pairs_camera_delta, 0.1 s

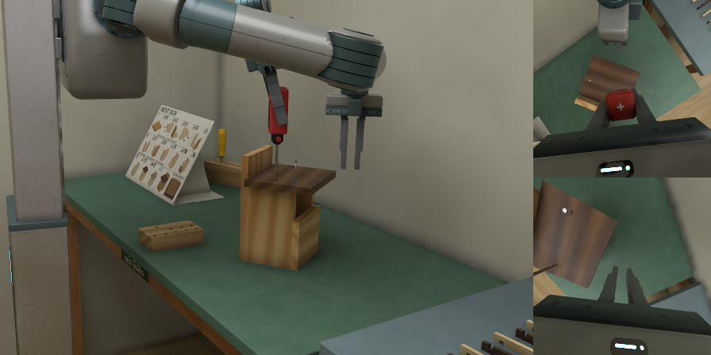R 200 -33 1525, -3 97 24, 100 5 -7, 20. L 33 -140 1493, 25 93 27, 12 25 -96, 42. Base. Camera 599, 3 -97 -25

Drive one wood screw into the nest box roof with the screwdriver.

R: position x=+1 y=+1 z=+0 rotation rx=+0.0 ry=+0.0 rz=+0.0 | L: position x=-1 y=+14 z=+2 rotation rx=-0.4 ry=+0.8 rz=+0.7 grip=-10 | base forward=+0 left=+0 turn_left=+0.0
